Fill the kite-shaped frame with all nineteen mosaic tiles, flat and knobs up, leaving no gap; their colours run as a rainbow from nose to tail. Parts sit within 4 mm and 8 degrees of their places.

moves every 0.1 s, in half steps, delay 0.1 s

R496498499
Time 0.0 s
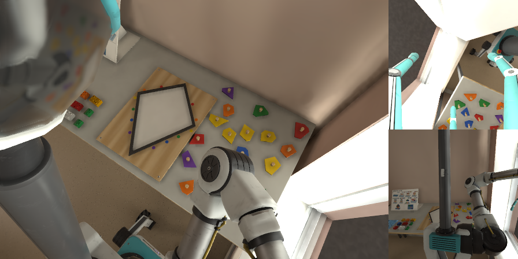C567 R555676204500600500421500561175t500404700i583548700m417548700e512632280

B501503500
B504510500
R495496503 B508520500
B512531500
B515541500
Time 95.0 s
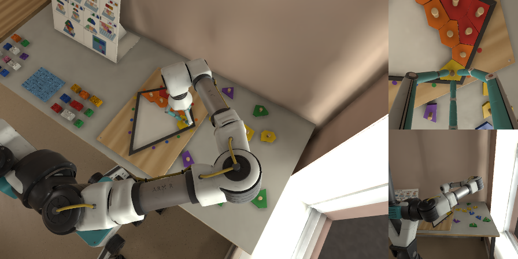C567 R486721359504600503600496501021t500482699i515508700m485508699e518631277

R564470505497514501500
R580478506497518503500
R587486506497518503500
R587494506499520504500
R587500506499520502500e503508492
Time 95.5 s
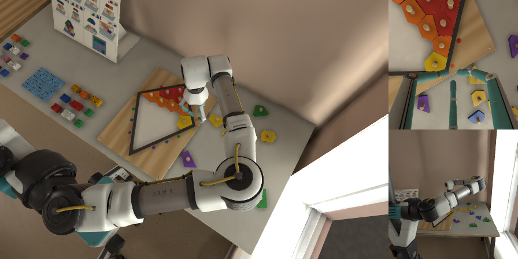C567 R502717361502600501599499489021t500482699i515508700m485508699e519631273

R587510506499520502500e503512499
R585520505497518501500e503514499
R564528505499514502500
R542530501500508500500
R519520500
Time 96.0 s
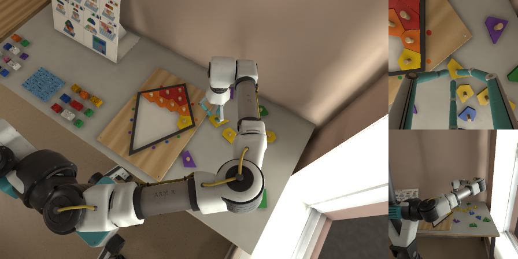C567 R518721362499600500597501477021t500482699i515508700m485508699e519634273

R506508500501502498500
hold
hold
hold
R498510499
R500520500
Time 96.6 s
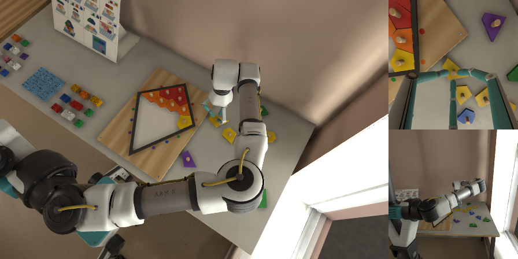C567 R519723362500600500597500476021t500482699i515508700m485508699e519635273

R500530500
R497530501t500502500i497499500m501499500
R497522501t500505500i495497500m503498500
hold
Rt500505500i495497499m503498500
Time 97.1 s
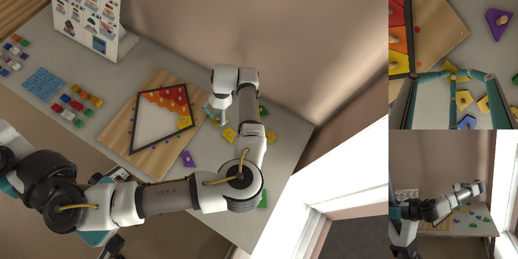C567 R519729362500600500597500476014t500487699i511506700m488507699e520637274

Rt500505500i495497499m503498500
Rt500501500i499500500m504498500
Rt500503499i496498499m504498499
Rt500506497i491495496m509495496
R496494499t500506498i492495497m507496497
R496482499t500504499i494496498m505497498
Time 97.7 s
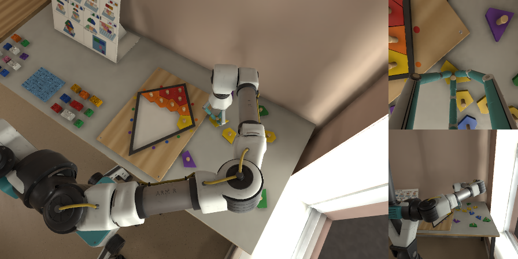C567 R519729362500600500597500476009t500489699i509505699m489506699e520637274

R496466499
R491450501500494500500
R480440504500488500500
R456442511498472499500e495472509
R431446517498454499500
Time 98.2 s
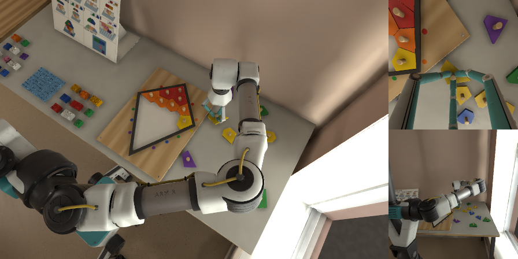C567 R517720362500600500599500483010t500489699i509505700m489506699e519634274

R399462525498432499500
R375474532500414500500
R360486535499404502500
R353492535499400502500e485494569
R353496535499398502500e480494578
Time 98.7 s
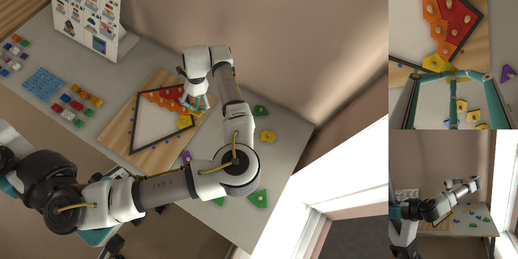C567 R492715369500600500591500542010t500489699i509505700m489506699e517630285

R353498535500398500500e477496581
R353498535500398500500e470498589
R353498535500400500500e464502594
R353500535499400502500e459504596
R356502534499402502500e452506598
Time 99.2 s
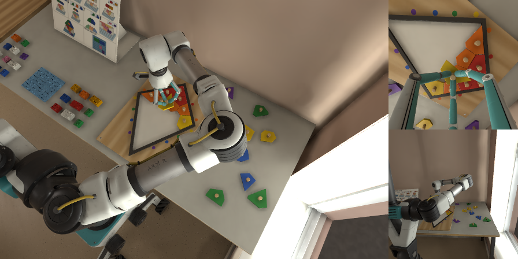C567 R461715377501600500537500593010t500489699i509505700m489506699e510629305

R374510530499412502500
R397514525499428502500
R429524516502450501500
R454532510502470501500
R477538505502484501500
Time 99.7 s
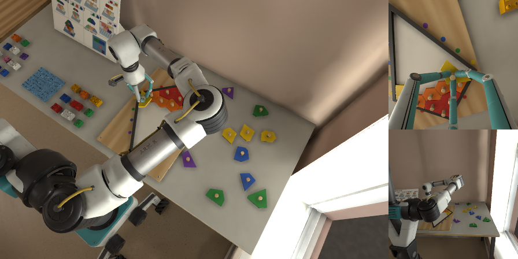C567 R440719382500600500488500599010t500489699i509505700m489506699e502631320

R489538501
R496526501
R498514499
R498502499
hold
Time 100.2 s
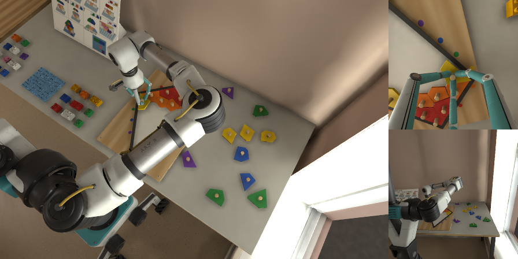C567 R439724382500600500485500599010t500489699i509505700m489506699e501634321

hold
R498498499497502501500
R498502499497504501500
R498506499497504501500
R496510499
R496512501
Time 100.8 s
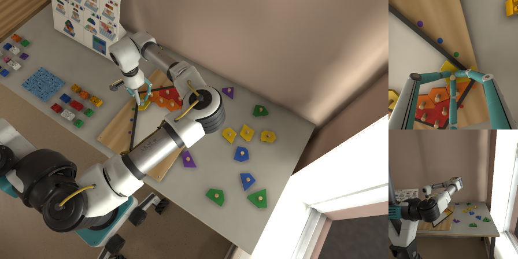C567 R439725382499600499487501599010t500489699i509505700m489506699e501635321

R495512503
hold
R495502503
hold
hold
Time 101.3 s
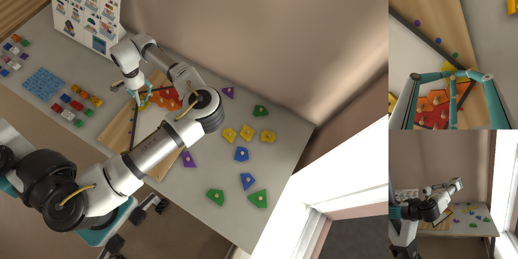C567 R439727382499600499487501599010t500489699i509505700m489506699e501636322

hold
hold
R498498499t500502499i497499499m502498499
Rt500499500i500500501m501500500
Ri501500500m499501500
Rt500498500i502501500m499501500
Rt500498500i502501499m498501500
Rt500497500i502501500m497501500
Rt500496500i504503500m497502500
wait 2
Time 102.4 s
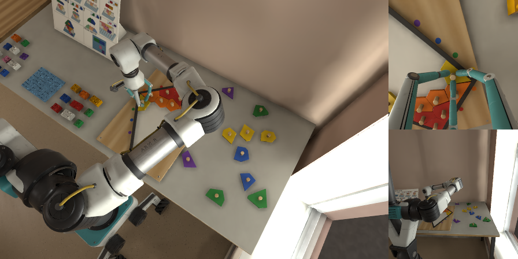C567 R439727383499600499487501599020t500483700i514508700m485508699e501636322

hold
R498488499
R498474499
R501460498
R508456496500502500500
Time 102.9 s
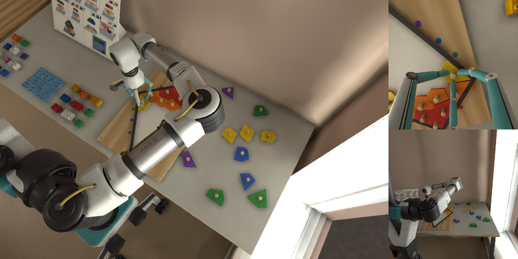C567 R439724383499600499487501599022t500482700i515509700m485509699e501635322

R527458490500508500500e516478472
R550464483500514500500e525480456
R578472474498522499500e539486435
R607482464498528499500e550496413
R633490456498534499500e556504394
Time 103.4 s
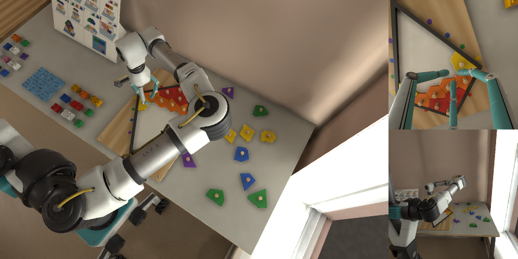C567 R451717379499600499498501600022t500482700i515509700m485509699e507631311

R647494450501538498500e553506385
R652496448501540498500e548512381
R654496448501542498500e539510384
R655498446499542497500e531510390
R657498447499542497500
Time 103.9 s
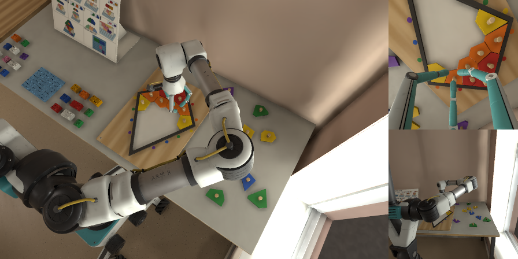C567 R484717368499600499527501596022t500482700i515509700m485509699e517632286

R655496446499540497500
R657498447501540498500
R656498449501540498500
R657496447501542498500e506510439
R652498448499542497500e503508453
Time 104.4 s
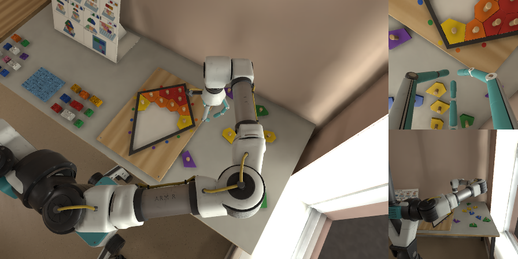C567 R519717357499600500555501584022t500482700i515509700m485509699e520636268

R647500450499540496500e502510463
R633506456501534496500e502514475
R610514461501528496500e501514484
R582524470501522498500
R553528482499514497500
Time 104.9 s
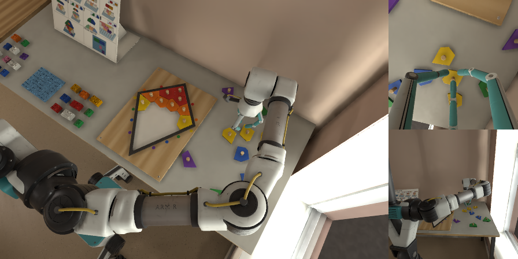C567 R546719348499600500574500568022t500482700i515509700m485509699e520638262

R528526491499508497500
hold
R503504499501502498500
hold
hold
hold
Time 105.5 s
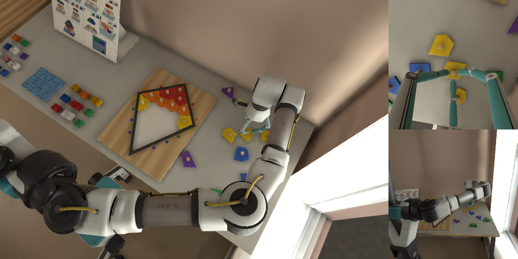C567 R550723346500600500576500565022t500482700i515509700m485509699e520639262

R496508501
R495518503
R495528503
R497530501t500503500i497498500m502499500
R498522499t500505500i495497500m504498500
Rt500505500
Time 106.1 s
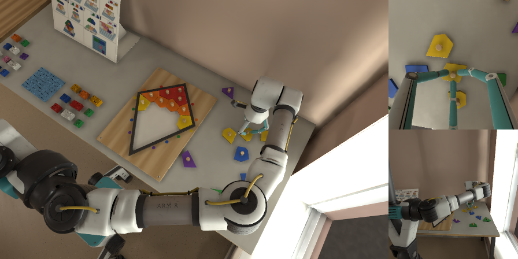C567 R550728347500600500576500565019t500484700i514508700m486509699e521641263

Rt500505500i495497500m504498500
Rt500505500i495497500m504497500
Rt500501500i499499499m504497500
Rt500503498i495497497m504497498
Rt500507497i490494495m509495496
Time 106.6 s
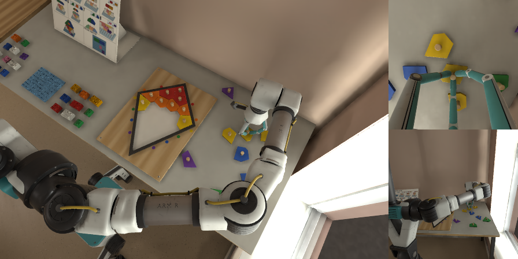C567 R550729347500600500576500565011t500488700i510506700m489506700e521641263

R496496499t500506498i492496497m505497497
R496482499i493496498
R496464501
R491448501500506500500m506497498
R482440504500512500500
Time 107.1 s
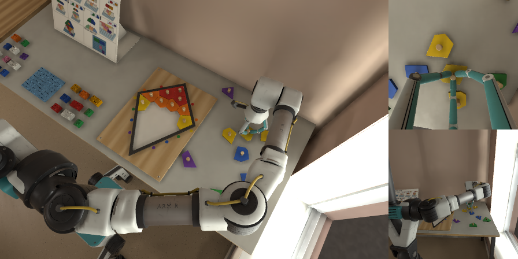C567 R550725347500600500577500564010t500489699i509506700m489506699e520640262

R465442509500528500500
R446448516500546500500m507496498e497474503
R421460522500568500500
R400472528500586500500i493495497
R384486531500602500500i492495497
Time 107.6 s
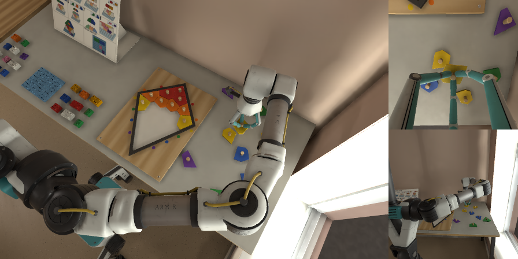C567 R538715350501600500595500532010t500489699i509505700m490506699e520635263

R375492534500610500500t500506498i491495497m508495497
R370496537499616502500
R368496536499616502500e497484541
R370498537499618502500e495480547
R370498535500618500500
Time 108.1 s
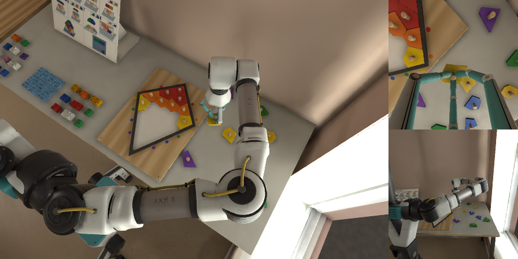C567 R511715358500600499587499451009t500489699i509505700m490506699e519631270

R370496537500618500500
R368498536500616500500
R368498536502616501500e485482571
R368498536502618501500e479476575
R370498535502618501500e473472580
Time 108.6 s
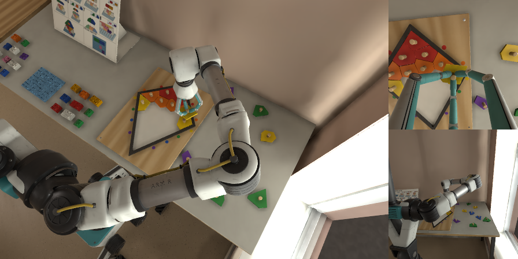C567 R483715366500600500520500402009t500489699i509505700m489506699e516627285

R370496535500616500500
R375500534500612500500
R382504532500606500500
R400508528502592501500
R417514521502574501500e470492558
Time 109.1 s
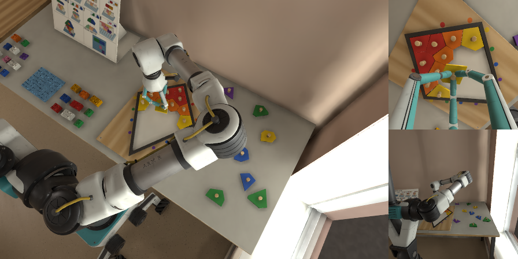C567 R458715373501600500443500418009t500489699i509505700m489506699e508621304

R442524514501552503500e477500543
R463532509499532502500
R482538504499516502500
R491538501
R498528499
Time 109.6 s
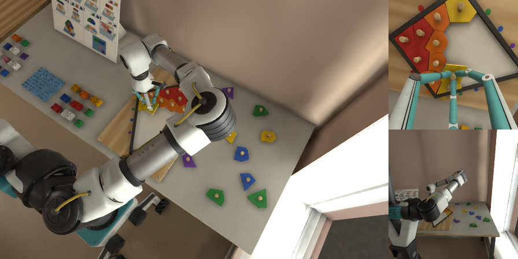C567 R450722375500600499425499434009t500489699i509505700m490506699e505622311

hold
hold
hold
R498498499500504500500
R500500500498508499500
R500500500498508499500
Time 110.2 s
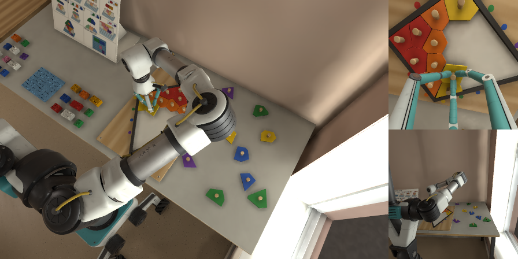C567 R450724375500600500424499435009t500489699i509505700m490506699e505623312

R498502499
R498506499
R496510499
R497512501
R497510503
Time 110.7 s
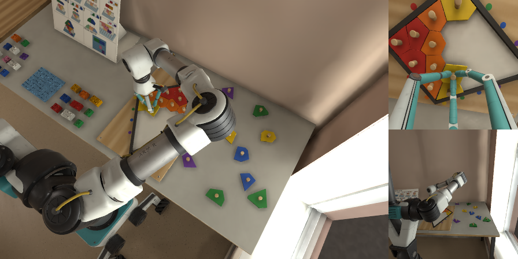C567 R450726375500600499422499437009t500489699i509505700m490506699e505624312

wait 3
Rt500505498i493496497m507496497
Rt500502499i498499499m502499499
Rt500499500i501500500m499500500
Rt500499500i501501500m499501500
Rt500498500i502501500m498501500
